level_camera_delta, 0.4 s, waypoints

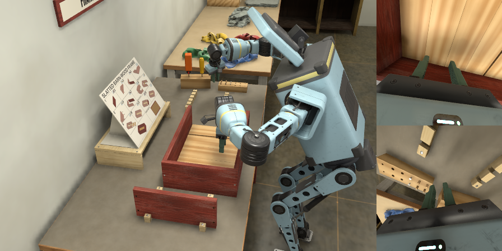R 131 1009 2045, 6 96 27, -87 18 -46, 19. L 118 983 1327, -2 100 -5, 22 5 97, 50. Base. Camera 1117, -2 55 84, 100 3 0

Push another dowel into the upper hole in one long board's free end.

R538513514521550514500 L505464349506500499500 B500500500
